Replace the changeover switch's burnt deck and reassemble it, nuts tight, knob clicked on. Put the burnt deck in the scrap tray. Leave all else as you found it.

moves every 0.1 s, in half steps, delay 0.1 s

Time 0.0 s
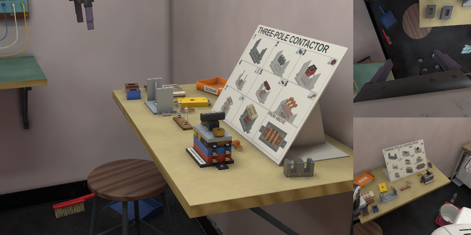C519 R423549634504599512546509411110e338512660

hold
B501498500
B503494500
B506487500
B509481500
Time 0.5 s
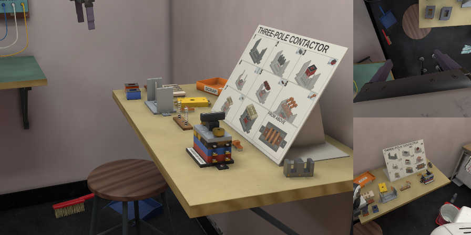C519 R423549634505599512546508411110e339512659

B512475500
B514470500
B516465500
B518461500
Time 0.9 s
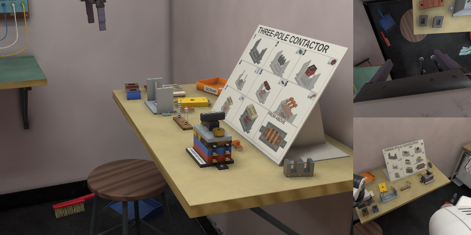C519 R435549628505599512546508411110e349512655

B520459500
B520458500
B520457500
B520457500
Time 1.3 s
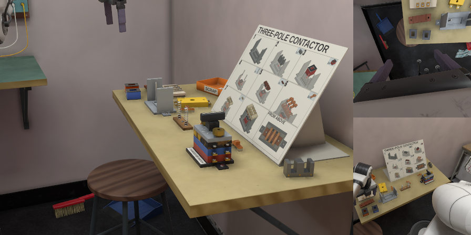C519 R452549620504599512546508411110e365512646

B520459500
B518462500
B516465500
B514470500
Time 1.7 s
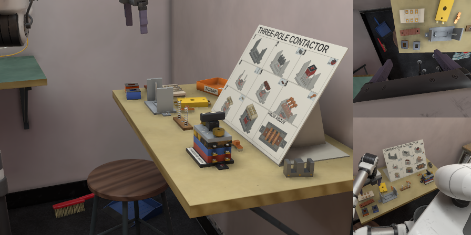C519 R469549611504599512546509411110e383512638

B512475500
B509481500
B506486500
B503493500
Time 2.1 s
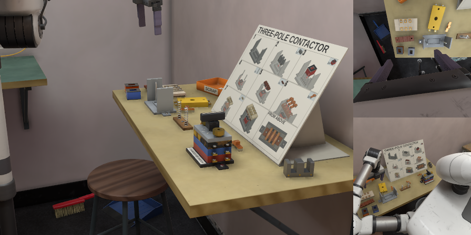C519 R479549606504599512546509411110e394512632

hold
hold
hold
hold
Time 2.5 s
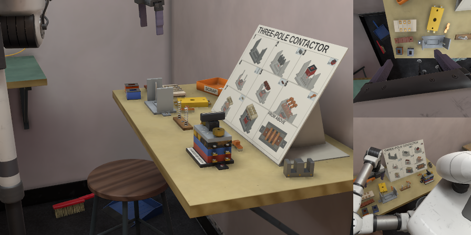C519 R479549606504599512546509411110e395512632

hold
hold
R506500485
R511500466501502498500
R521502439
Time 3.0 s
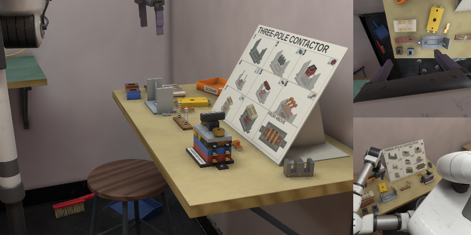C519 R480549605505599512546508411110e396512632

R526502420500502496500
R534502397500504494500
R539502384499506491500
R543504375499506491500
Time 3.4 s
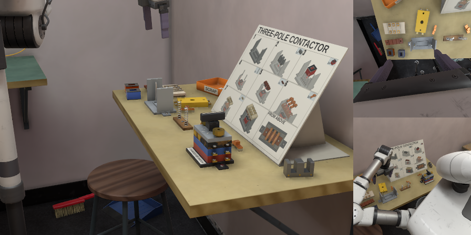C519 R485549589508599512544508411110e406508630

R543504373499506491500e598474466
R543502373499506491500e603478459
R543502373500506489500e617502456
R543502373500506489500e618506448
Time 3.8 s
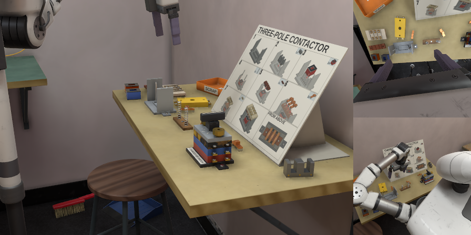C519 R494550563514598512541505409110e426502623

R543504373500506489500e608492434
R543502375500506489500e607502425
R543502373500508489500e607514418
R545502374500508489500e594502409
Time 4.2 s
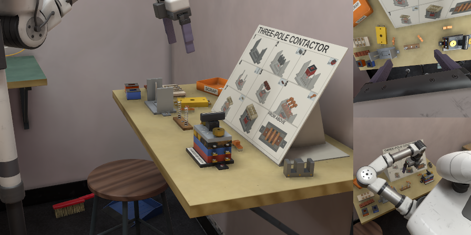C519 R503550536522597511537503407110e450502610

R543502373502506490500e581488398
R543502373502506490500e572490393
R542504377501506492500e574518393
R539512391501504492500e564530404
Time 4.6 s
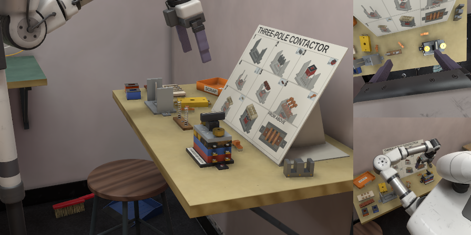C519 R511551512528595511533501406110e468502589

R532520408500504494500
R522526436500502496500
R513530464499502497500
R507528488
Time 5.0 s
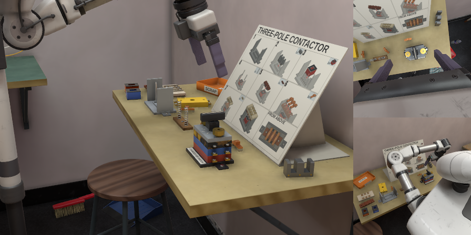C519 R518554489533594511530501405110e478506571

R503520497
R500510500
hold
hold
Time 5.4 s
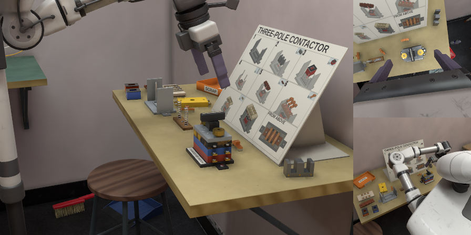C519 R519559487533594511530500405110e480508570

hold
hold
R500512504500500500460
R501526509501500498460
R500544513500500500460
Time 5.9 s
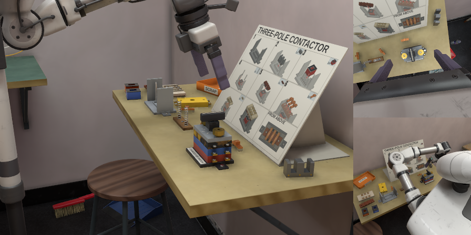C519 R519561488533594511530500405110e480508570

R500554511
R500560506498500499460
R499558502498500499460
R499544502500500500462
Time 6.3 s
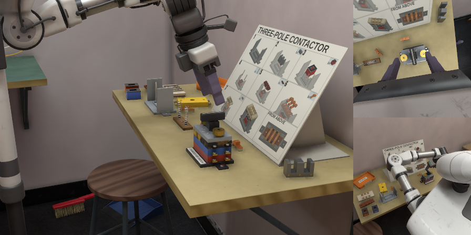C519 R519572490534594510530499405060e480513572

R500530500
R500518500
R500512500
R500506500
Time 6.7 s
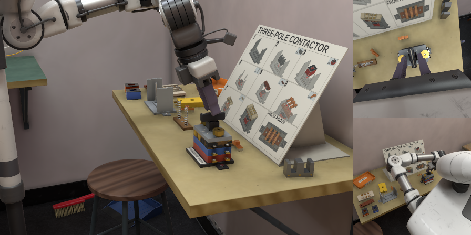C519 R519578490534594510530500405029e481516572

hold
hold
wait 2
R500506500
R500514500
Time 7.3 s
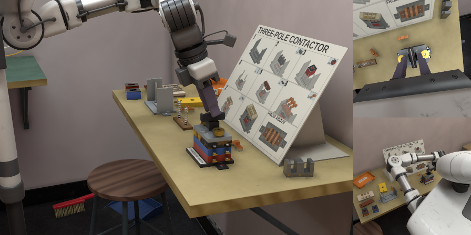C519 R519578490534594510530500405029e481517572

R501518498
R501514498
R500508500
hold
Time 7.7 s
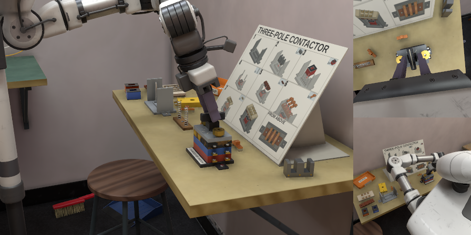C519 R519581489534594510530500405029e482518572

hold
R500500500500500500471
hold
hold
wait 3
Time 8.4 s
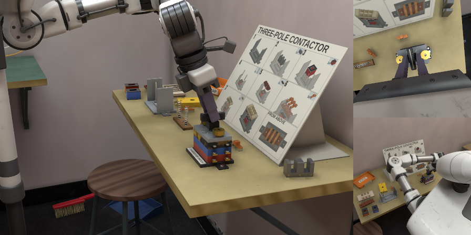C519 R519581490534594510530500405015e482518572

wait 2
R500496500
R500492500
R500486500501500498500
R500482500
R500476500501500496500
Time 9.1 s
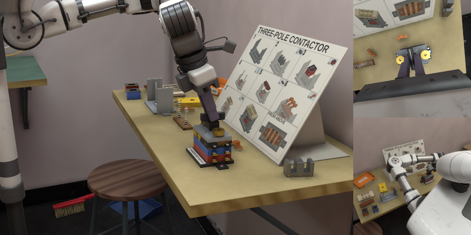C519 R519581490534594510530500405013e482518572

R500482500
R500490500
R500490500
R500488500499500502500
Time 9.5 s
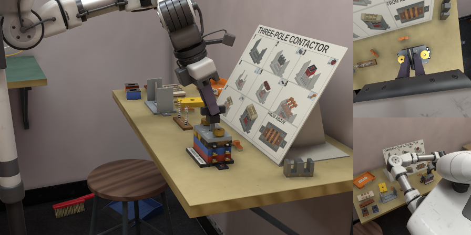C519 R519578490535593511530500405013e481516572

R500488500499500504500
hold
hold
hold
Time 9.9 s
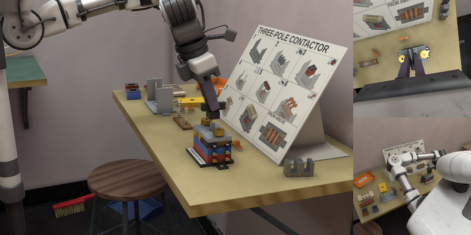C519 R519575490534594510530500405013e481515572

R502490511500502500500
R505482526500506500500
R513480552500512500500
R521488576501518498500
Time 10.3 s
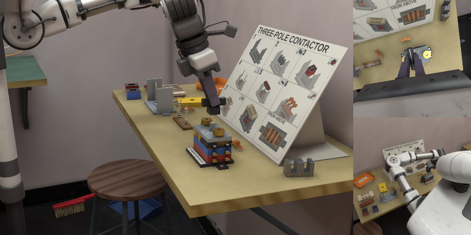C519 R520573493534594509527500404013e480514575

R526504595499524497500
R527520598499526497500
R523548581501526498500
R517574558501526496500
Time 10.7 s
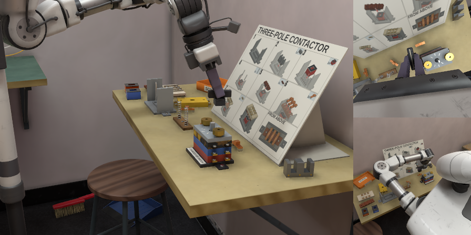C519 R525575512537593503510499401013e472516593

R509588533501522496500e483556539
R504586517501516498500
R500568504500508500500
R500550500
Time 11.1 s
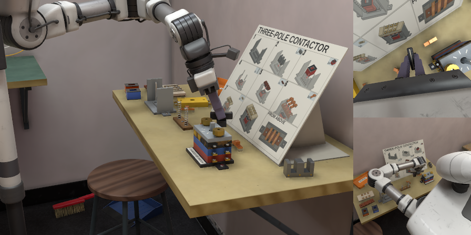C519 R527593519538592498496500400013e468527602

R499532497
R501520498
R500510500
hold
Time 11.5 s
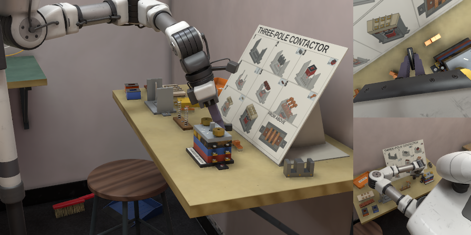C519 R527599518538592498496500400013e468531602

hold
hold
R500500500
R500502500
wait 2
R500502500500502500510
R500502500500502500509
hold
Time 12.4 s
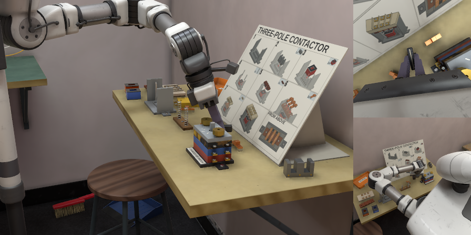C519 R527599519538592498495500400013e468531602

hold
R500498500
R500484500
R500468500501502498500
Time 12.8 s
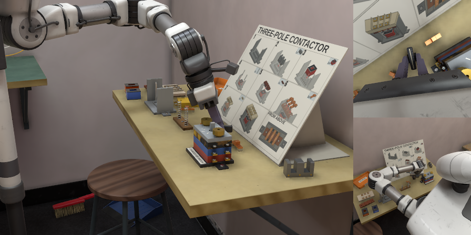C519 R527599519538592498495500400022e468531602

R500460500506516500500
R498462499514536503500
R499464497524560505500
R499466497531582507503
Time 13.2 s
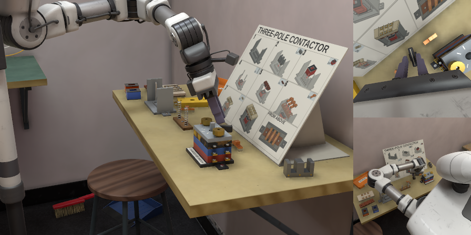C519 R527592519537593498483504402022e467527602

R497470497535594509500
R494472493533598508504
R495474492531598507500
R495474492531600509500
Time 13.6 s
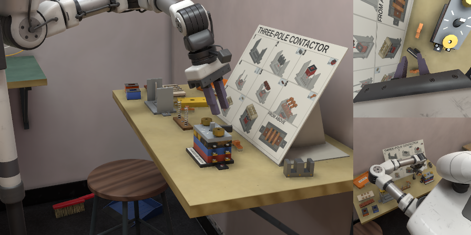C519 R526586518531595498428522434026e468519599

R493478489529600509500
R492480486527602508500
R491482484524602509500
R490484481522602508503
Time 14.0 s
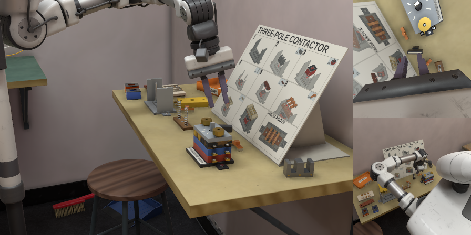C519 R525581515524597498403524503026e469515596

R489488479521602508500
R489492479520602510504
R489496479517602511500
R489498477515604510500
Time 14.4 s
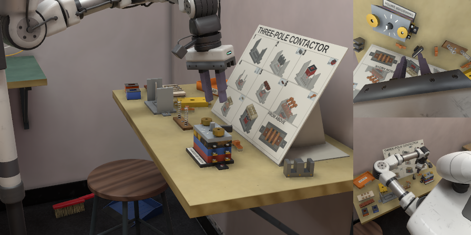C519 R523578511517599499430513571030e471515593

R488500476514604509500
R486500474510604508500
R486502474507604509500
R487504472507602509503
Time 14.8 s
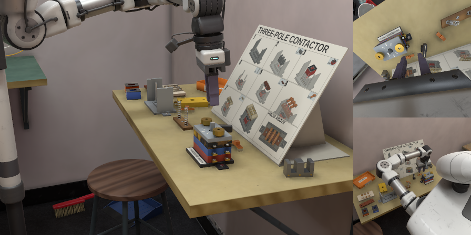C519 R520578506509600499497501600030e475518588

R487506472505598508500
R487506472504590508500
R491512479502568505500
R493516485500544504500
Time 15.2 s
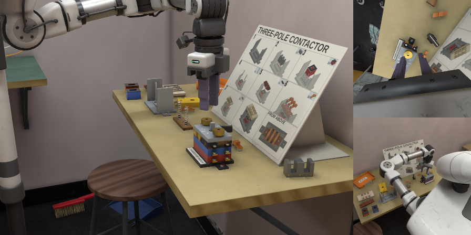C519 R517579500502600499562499578033e478522583

R496518492501522503500
R499516497
R500510500
hold
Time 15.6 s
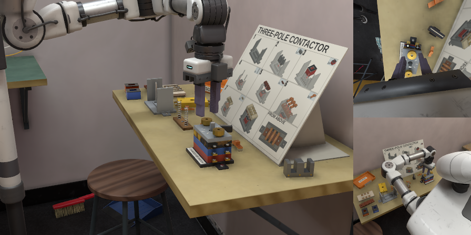C519 R516582498500600500577500564033e480524581

hold
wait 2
R500512500
R499524502
R497528501
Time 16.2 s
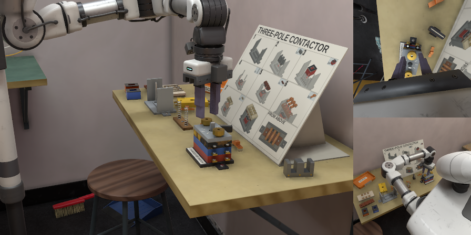C519 R516584498500600500577500564033e480525581

R500522500
R500514500
R500506500
hold
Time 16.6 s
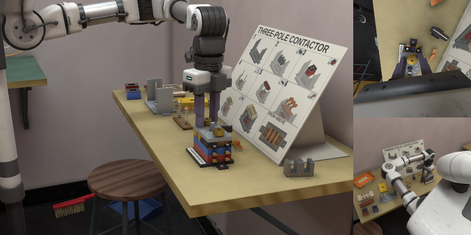C519 R516588498500600500577500564033e480527582

R500500500500500500481
hold
hold
hold
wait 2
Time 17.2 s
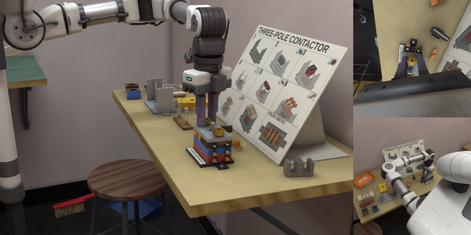C519 R516588498500600500577500564024e480527582

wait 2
R500500500500454500500
R500500500500408500500
R500500500500384500500
R502500501500384500500
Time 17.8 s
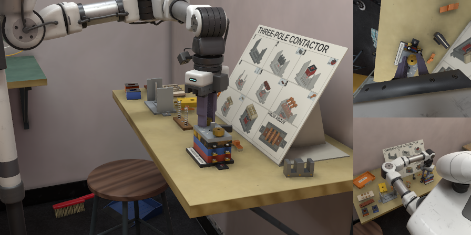C519 R516588498500600500553500585024e480526582

R502500501500384500500
R502500501500384500500
R502500501500384500500
R502500501500382500500e498488499
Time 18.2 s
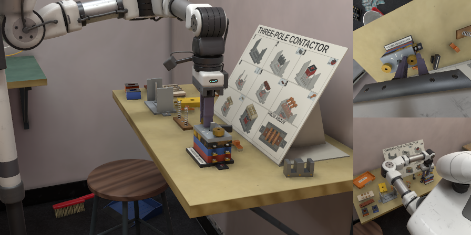C519 R516588498500600499473501596024e479523581

R501500503502382501500
R501500503502384501500
R501500503500384500500
R501500503500384500500
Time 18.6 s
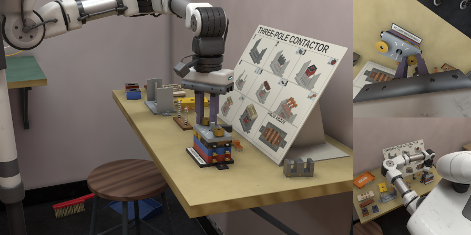C519 R516588498500600499410501544024e479520581

R499500502501384503500
R499500502499384502500
R499500502499382502500
R499500502499382502500
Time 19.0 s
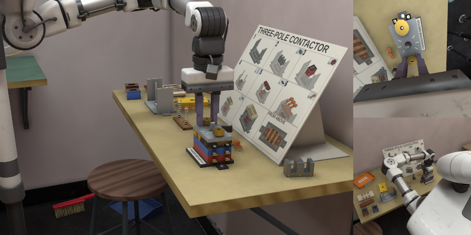C519 R516588498501600500407501463024e478516580

R499502502499384502500
R499502502499384502500
R499502502499384502500
R499502502499384502500e497488497
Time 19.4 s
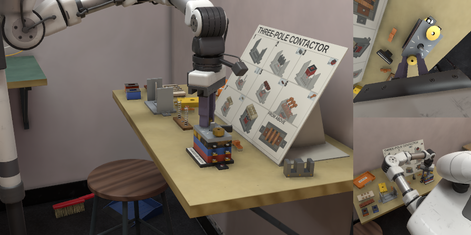C519 R516588498501600500465500406024e478511578

R497502501499384502500e500508504
R497502501499384502500
R497502501499384502500e499498502
R498502499499382502500e502510505
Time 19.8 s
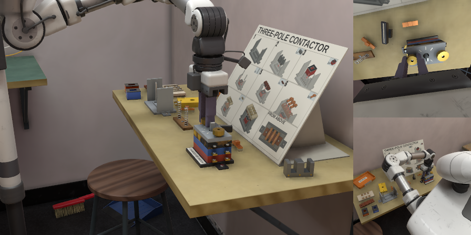C519 R516588498501600500546500411024e477510578

R500502500500382500500
R500502500500392500510
R500502500500430500508
hold
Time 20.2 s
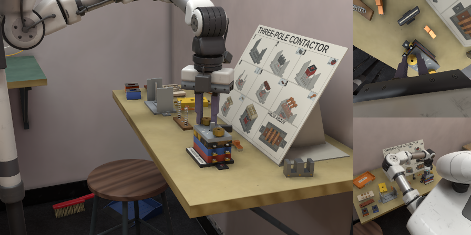C519 R516588498500600500596500474024e477509578

hold
hold
R498498499498500499500
hold
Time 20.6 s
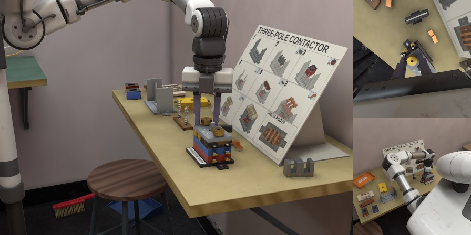C519 R516588498500600500599500485032e477508577

R500500500
hold
hold
hold
R500500500500546500500
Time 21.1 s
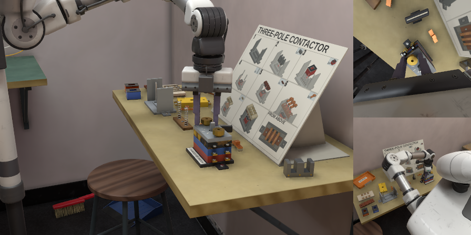C519 R516588498500600499599500486032e477508578

R500500500500594500500
R502500501500616500500
R500500500500616500500
R500500500500616500500
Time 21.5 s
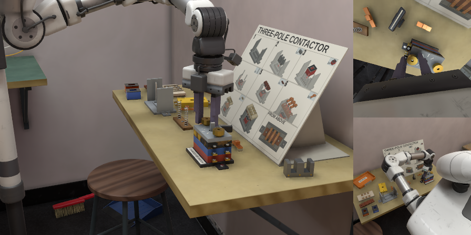C519 R516588498500600499571500430032e478512579

R499502502500616500500
R500500500500616500500
R500500500500616500500
R500500500500616500500
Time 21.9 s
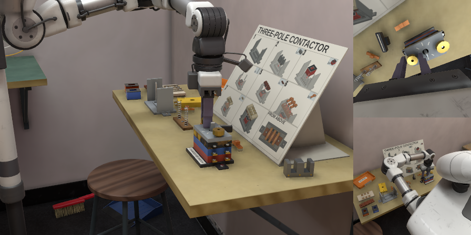C519 R516588498500600500496500400032e478516580

R500500500498616499500
R500500500498616499500
R500500500500616500500
R500500500500616500500
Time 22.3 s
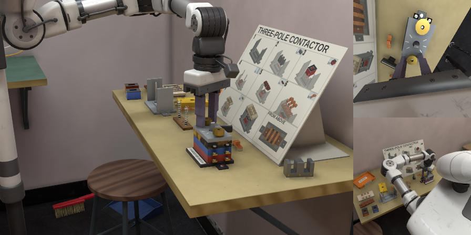C519 R516588498500600499423500436032e479520581

R500500500500616500500
R500500500500616500500
R500500500500616500500
R500500500500616500500
